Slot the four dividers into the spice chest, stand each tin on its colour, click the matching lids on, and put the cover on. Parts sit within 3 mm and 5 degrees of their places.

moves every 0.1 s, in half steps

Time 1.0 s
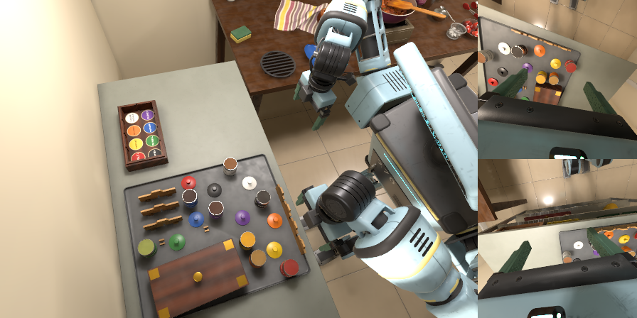C562 R564675382500600499538500408110e594619454 L557673295501600500539500408110e614628244

hold
R500494500 L500494500e494508497
R501480501e507478501 L501478501e487514493
R501462501499500501500e511458500 L501460501499500501500e484508493
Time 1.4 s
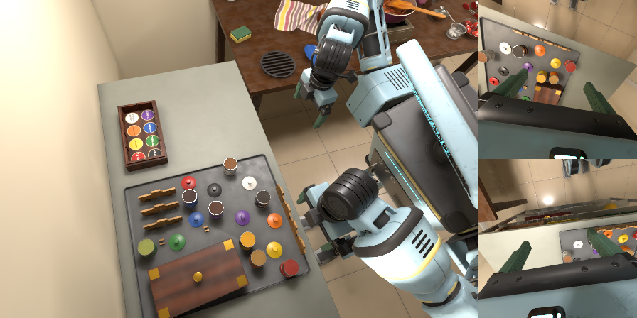C562 R564672383499600499538500408110e595617454 L557669295501600500539500408110e613630243

R501448499e513444498 L503446500e489494500
R503442500500500503500e514442497 L503440500499500501500e492484506
R501448501e513444495 L500448500e496478507
R501454501e511444497 L500452500e500474508
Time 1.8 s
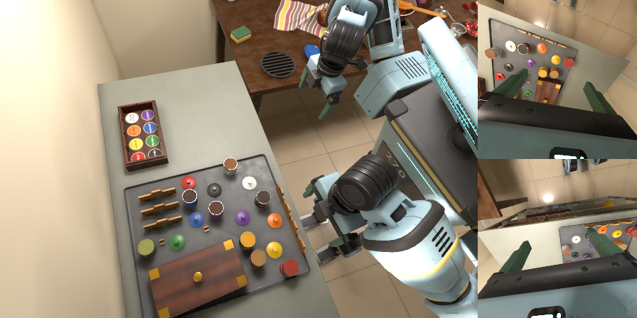C562 R565660383498600499538500408110e598605453 L558657295499600499539499408110e611627244

R500460500e507446496 L500460500500500500500e503474508
R499464499e505446494 L499466501e503478511
R496476499500500497500e501448493 L497482500501500499500e503484511
R496494499501500496500e497466492 L496498499503500497500e500498508
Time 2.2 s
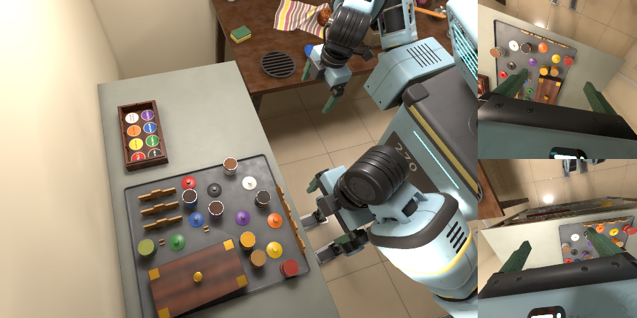C562 R564653383499600499538500408110e599593452 L558650295500600500539500408110e612622246

Re494488495 L494508497e497508503
L497510497e494512500
hold
R501496501
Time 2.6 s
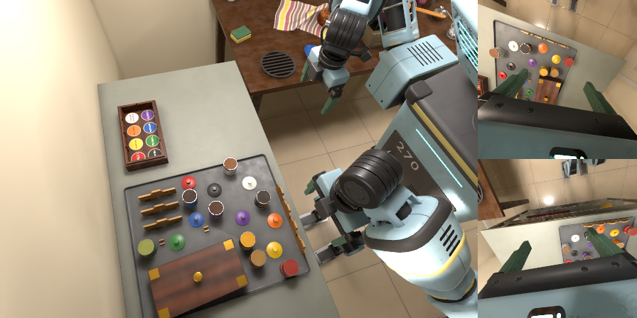C562 R564654382500600500538500408110e598592451 L557652295501600500539500408110e611623247

hold
B500498503
B500495509
B499491517
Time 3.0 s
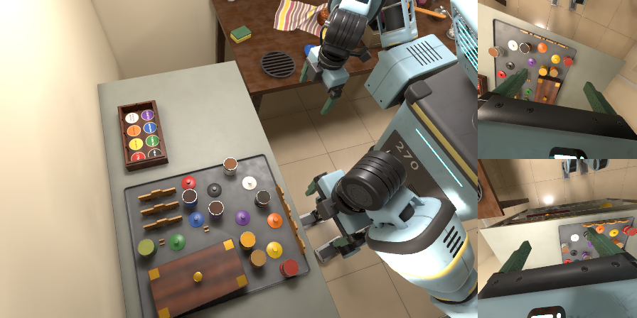C562 R563654382500600500540500408110e597592451 L557652294501600500540500408110e612623247

B499487525
B499483533
B499479540
B499476546
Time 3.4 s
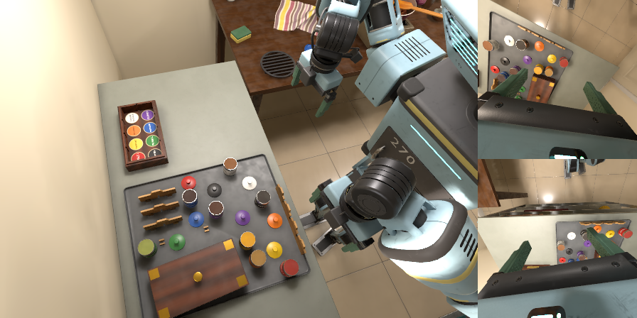C562 R557654378500600500549500413110e585592451 L561652290500600500550500413110e619623249

B499472553
B499470558
B499467563
B499466565
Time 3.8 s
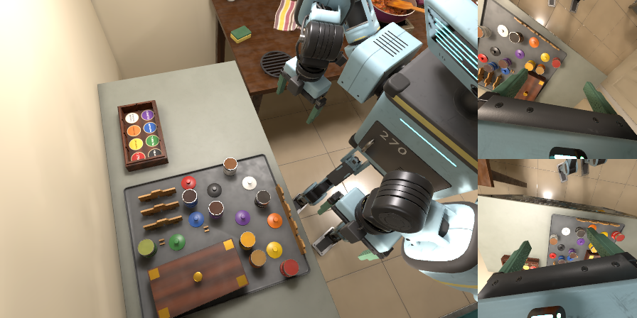C562 R549654372500600500562500422110e563592447 L566652285500600500562500422110e632623254

B500464569
B500462571
B500461573
B499462573
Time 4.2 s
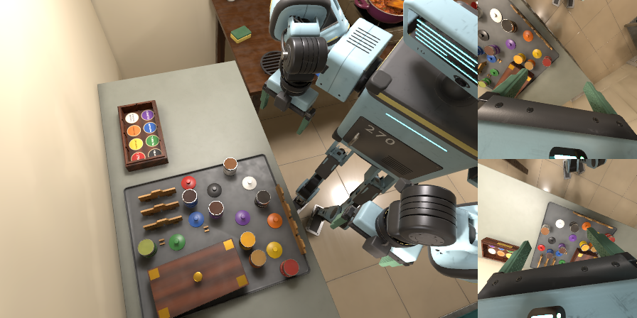C562 R538654360500600500579500439110e537592438 L576652280500600501579500439110e645623264

B499462573
B499462573
B500463571
B500465567
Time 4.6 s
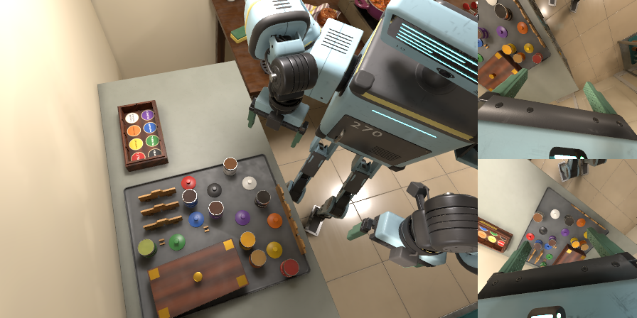C562 R531654347500600500590500457110e513592423 L585652277500600501591500458110e657623276

B499467564
B499469559
B499472554
B499475548
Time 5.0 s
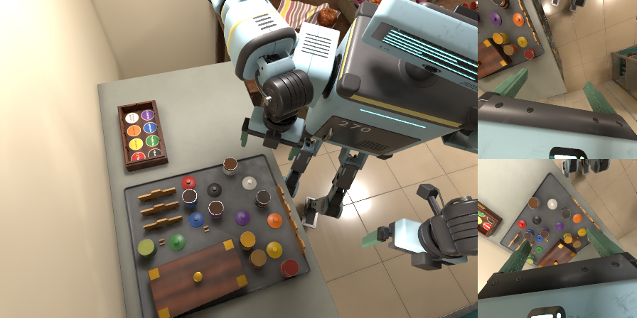C562 R528654335500600500596500474110e497592406 L593652276500600501597500474110e664623288

B499478541
B499482535
B499486528
B499490520
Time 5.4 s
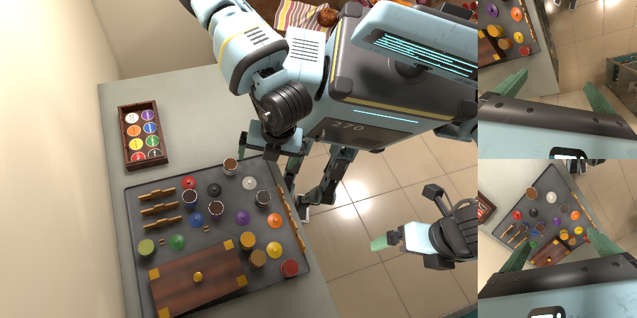C562 R527654329500600500599500483110e488592395 L598652276500600501599500484110e667623296

B500493512
hold
hold
hold
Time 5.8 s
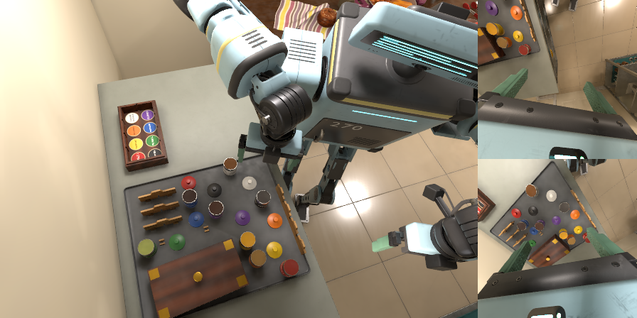C562 R527654328500600500599500485110e486592393 L599652276500600501599500485110e668623298

hold
hold
hold
hold
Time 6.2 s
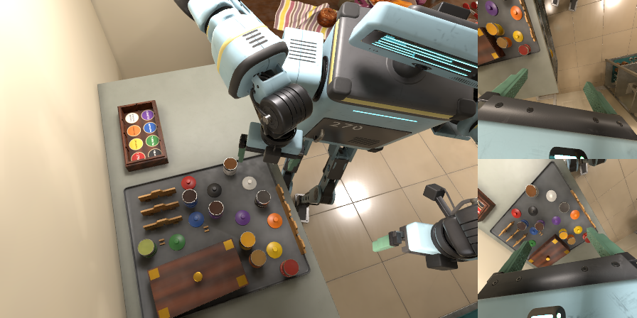C562 R527654328500600500599500485110e486592393 L599652276500600501599500485110e668623298

hold
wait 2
R497500497497500500500
R494500492494500500500
R490500485492502500500
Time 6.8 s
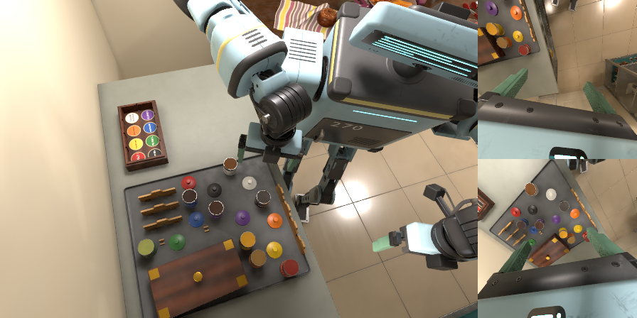C562 R526654327500600498599500485110e486592393 L599652276500600501599500485110e668623298

R487500479487502499500
R482500475483502501500
R478498471480504501500e493508516
R476496464476504499500e492510517
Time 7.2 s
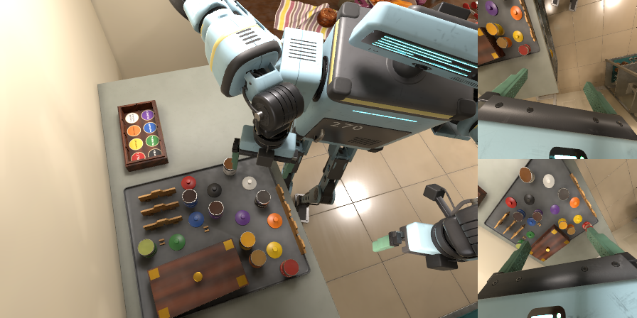C562 R523654322500599486598498483110e484594396 L599652276500600501599500485110e668623298

R472494460473502499500e488514519
R467490456469502501500
R466488452468502502500
R463484449465502503500e484526520
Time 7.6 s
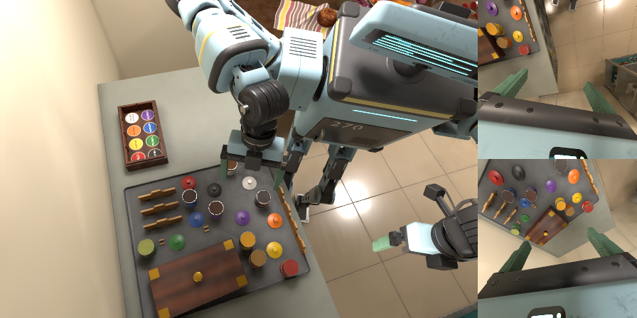C562 R517652314499595468598494482110e481598400 L599652276500600501599500485110e668623298

R462480447460500501500e484528526
R462474447459498503500e481532526
R462468447456496503500e481534523
R464466447456496503500e478538521
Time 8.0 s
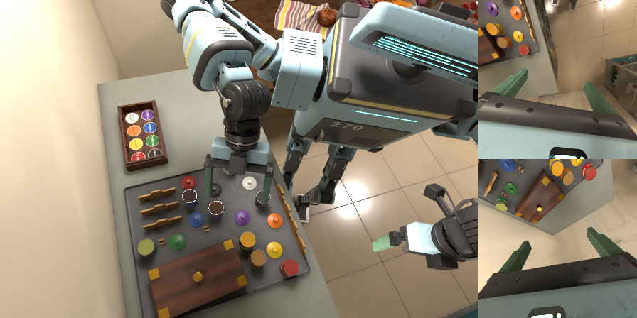C562 R507646301498579438598491485110e477605405 L599652276500600501599500485110e668623297

R467462450455494504500e478542518
R473460453453492506500e479544516
R479454455452488504500e479548516
R486450462451484506500e481550515
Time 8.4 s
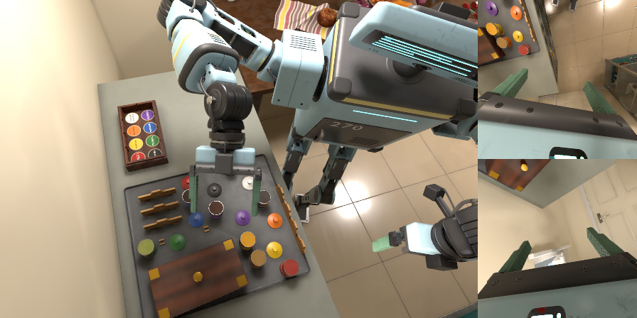C562 R501637290501553415599491495110e472614408 L599652276500600501599500485110e668623297

R495450468451482509500e480552509
R506452473452480510500e480556503
R518452478451476511500e482558499
R529454486452474513500e483558495
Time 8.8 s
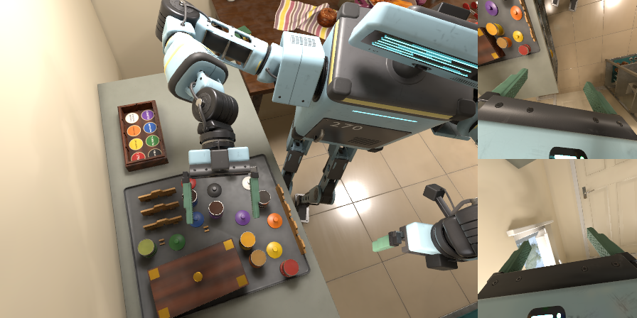C562 R502627285513520403599500513110e468626409 L599652276500600501599500485110e668623297

R542456496454470514500e484558491
R557464504454466517500e485560483
R568472512455464518500e488558478
R580478520458460521500
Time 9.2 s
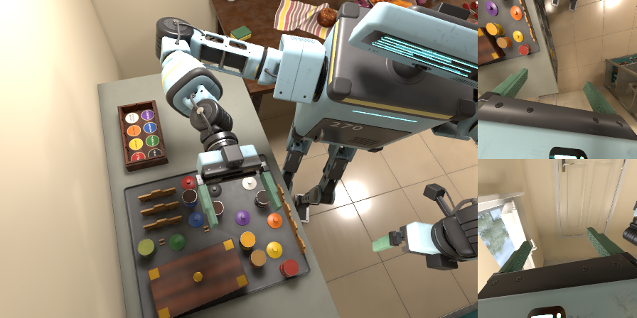C562 R512620285532494406594517531110e465638406 L599652276500600501599500485110e668623298

R589488528458458524500
R596500538458456527500
R603510548461454530500
R604526553464452532500e499542458
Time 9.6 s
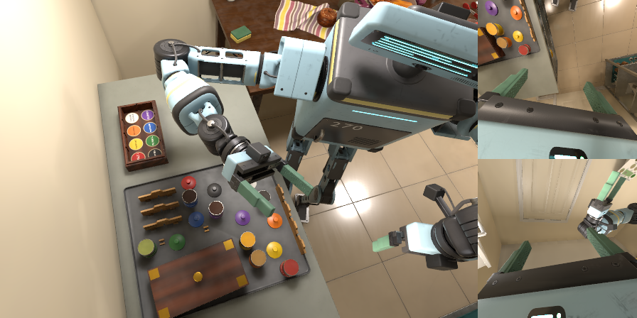C562 R534619293567476429571549550110e464649399 L599652276500600501599500485110e668623298

R602538558466452534500e503536450
R601550562467450538500e504532446
R594564566470450541500e505528447
R587572568472452542500e508522447
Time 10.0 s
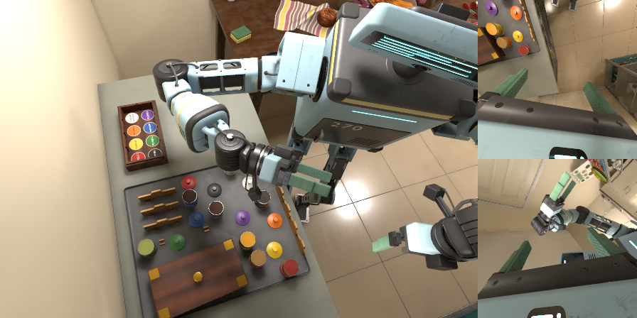C562 R556629306592485464533577554110e465656388 L599652276500600501599500485110e668623297

R577584567472452545500e510518446
R564590563473454546500
R550598558475456548500
R537600551475458550500
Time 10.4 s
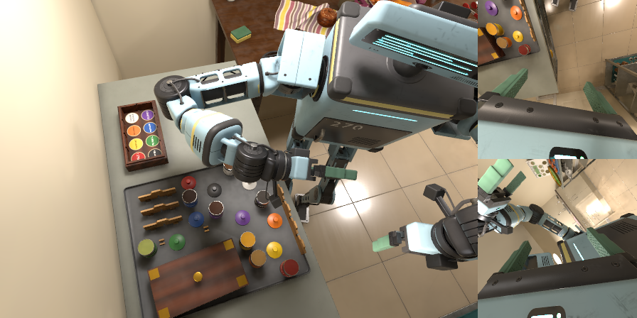C562 R571648319599515498487590541110e467660377 L599652276500600501599500485110e668623298

R523600543476460552500e515498446
R511598532478464553500e515492446
R498592523478468550500e517492450
R489588515478470550500e517492453
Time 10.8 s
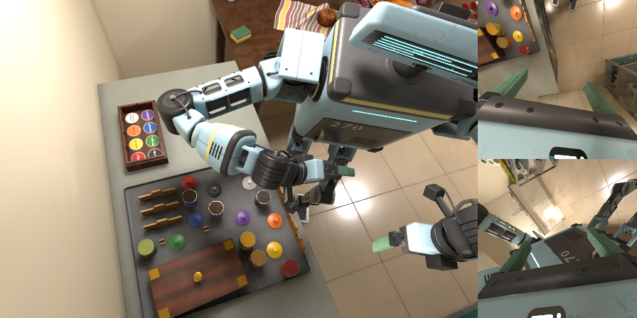C562 R574670327583552518445582516110e470659365 L599652276500600501599500485110e668623297

R480578506479474549500e520488455
R474570498479476549500e518486457
R470562491480480547500e520486458
R467554486480482545500e519486463
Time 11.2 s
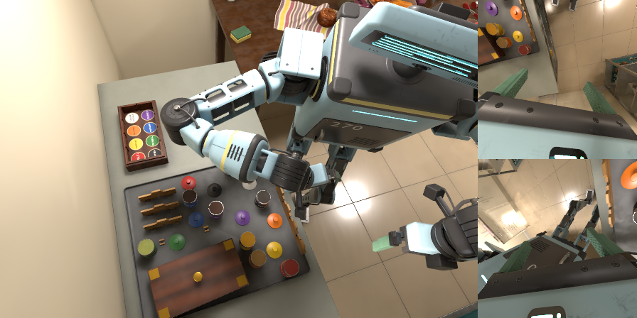C562 R569686327555581521419558493110e474657356 L599652276500600501599500485110e668623297

R465544481480484542500e517484467
R465534478481486537500e520484470
R467526477483490536500e516484474
R470520477484492532500e518484475
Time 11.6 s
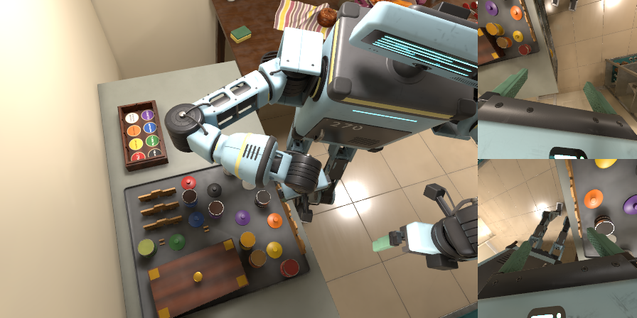C562 R561693322528595513407530478110e478653350 L599651276500600501599500485110e668623298

R471516478485492530500
R474510481487494526500
R478506482488496522500
R481504485492496517500
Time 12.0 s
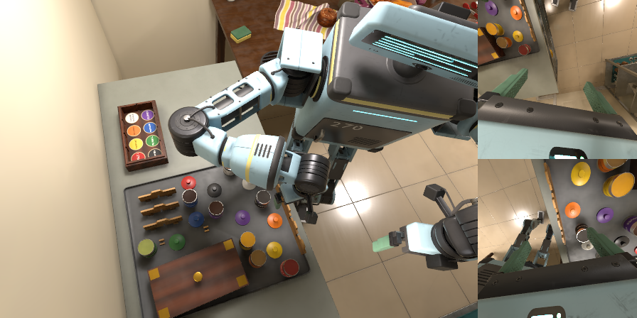C562 R556696318508600504404509472110e481651346 L599652276500600501599500485110e668623298

R487502488493496513500
R491500492495498509500
R494500495497498506500
hold
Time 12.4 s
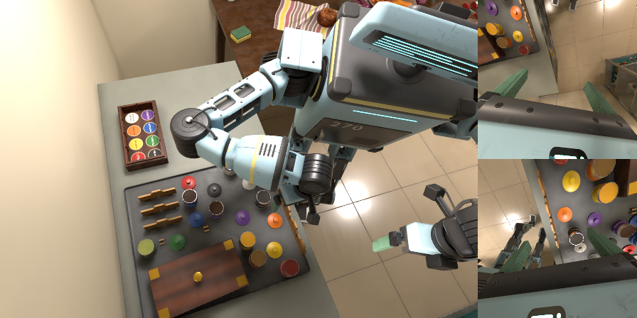C562 R553696316500600500405500469110e482650344 L599652276500600501599500485110e668623298

hold
R500542500500500500460
R500578500497502500460
R500574503499502499460e497532506
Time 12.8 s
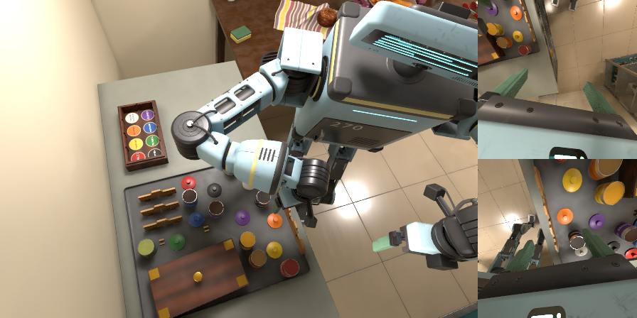C562 R553705316500600500405500470086e482655344 L599652276500600501599500485110e668623298

R501548501500500500460
R500524500500500500460
R500508500500500500466
hold
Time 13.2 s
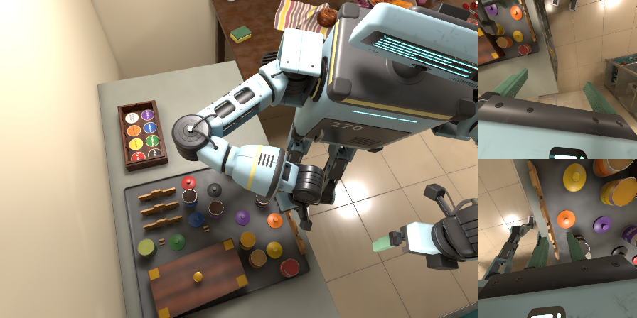C562 R553711316500600500405500470029e482657345 L599651276500600501599500485110e668623297

hold
hold
hold
R525516494
R546532489
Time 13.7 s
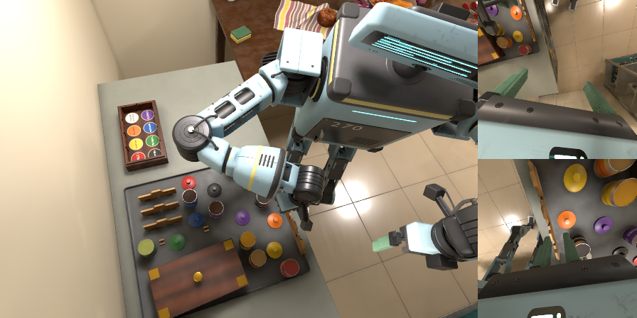C562 R555713316500600500405500470023e483658343 L599652276500600501599500485110e668623297

R535544492
R511548497
R500560500
R500564500
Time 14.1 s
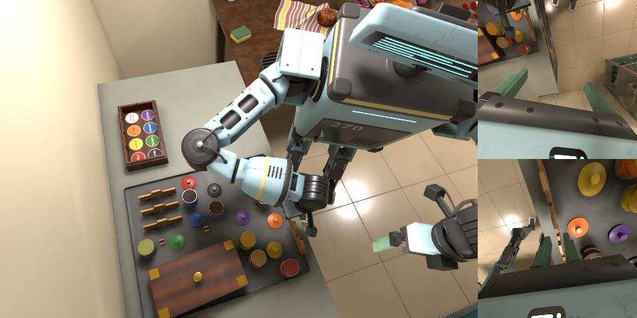C562 R560724314500600500405500470023e487664340 L599652276500600501599500485110e668623297

R500546500
R500522500499500499476
R500508500
R500504500
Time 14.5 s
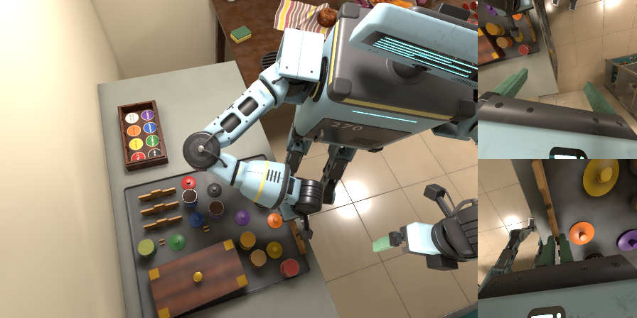C562 R559730314500600500405500470006e487668341 L599652276500600501599500485110e668623297

hold
hold
R501474501e498480496
R500446500
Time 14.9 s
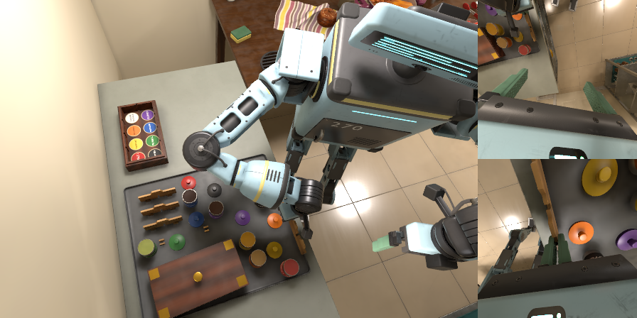C562 R559729314500600500405500470005e487666341 L599652276500600501599500485110e668623297

R501426499
R493420502
R465430505
R431450509
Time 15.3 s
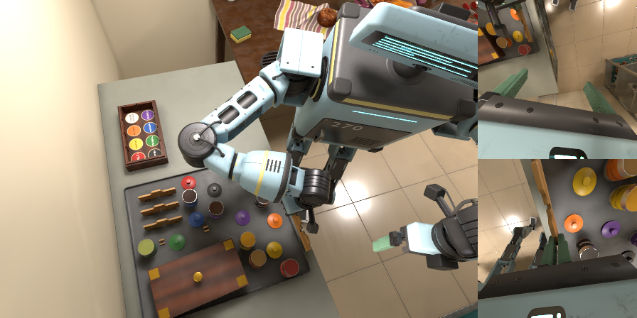C562 R557713315500600499405500470005e484658342 L599652276500600501599500485110e668623297

R406472516
R393486520
R389496525e444480609
R390500526500500503500
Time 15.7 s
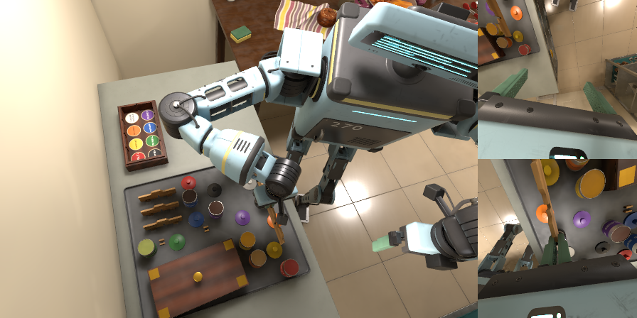C562 R535709319501600500405501470005e471654363 L599652276500600501599500485110e668623298

R392498530
R394500535
R394500537
R394500540500502500500
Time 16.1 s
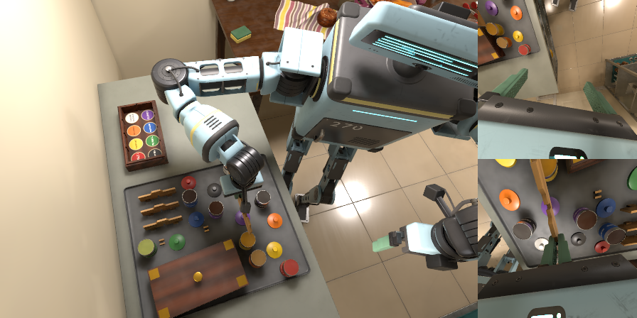C562 R511709327500600499405500470005e464651388 L599652276500600501599500485110e668623298

R397500543
R400500546
R401500550501500501500
R401500553e514492587
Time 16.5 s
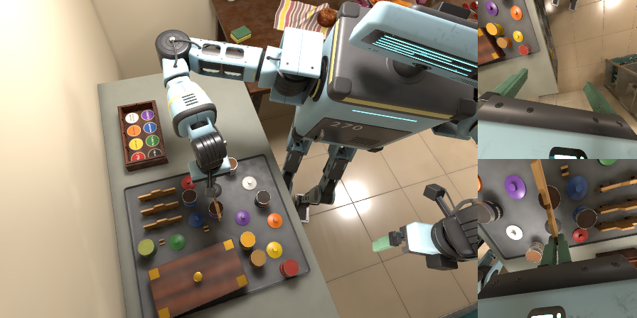C562 R489709337500600499404500471005e465647410 L599652276500600501599500485110e668623298

R401500556e520494579
R404500558e522490576
R407500564e523488566
R409498565e525490561
